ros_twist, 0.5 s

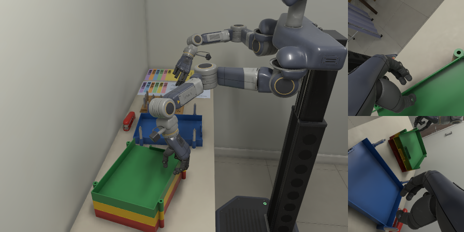R 498 -188 233, 42 6 -90, -3 100 5, 28, tips 15 26 124, 24 68 125, 6 68 125, -10 40 66, -21 39 60. L 474 400 165, 33 -8 -94, 91 -22 34, 26, tips 16 -26 125, 24 -67 126, 7 -67 125, -10 -40 67, -22 -39 60. Base. Camera 383 1202 868, 9 -85 -52, -99 -10 0

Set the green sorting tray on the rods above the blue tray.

right_twist: {linear: {x: 0.000, y: 0.000, z: 0.000}, angular: {x: 0.00, y: 0.00, z: 0.00}}
right_gripper: {position: 0.027}
right_thumb: {thumb_x: 0.000, thumb_y: 0.000, thumb_z: 0.000}
right_index: {index_x: 0.000, index_y: 0.000, index_z: 0.000}
right_middle: {middle_x: 0.000, middle_y: 0.000, middle_z: 0.000}
right_ring: {ring_x: 0.000, ring_y: 0.000, ring_z: 0.000}
right_little: {little_x: 0.000, little_y: 0.000, little_z: 0.000}
left_twist: {linear: {x: 0.000, y: 0.000, z: -0.102}, angular: {x: 0.00, y: 0.00, z: 0.00}}
left_gripper: {position: 0.009}
left_thumb: {thumb_x: -0.001, thumb_y: -0.017, thumb_z: 0.000}
left_index: {index_x: 0.000, index_y: 0.023, index_z: 0.001}
left_middle: {middle_x: -0.002, middle_y: 0.016, middle_z: 0.000}
left_ring: {ring_x: 0.000, ring_y: 0.000, ring_z: 0.000}
left_little: {little_x: 0.000, little_y: 0.000, little_z: 0.000}
cmd_vel: {linear: {x: 0.000, y: 0.000}, angular: {z: 0.000}}
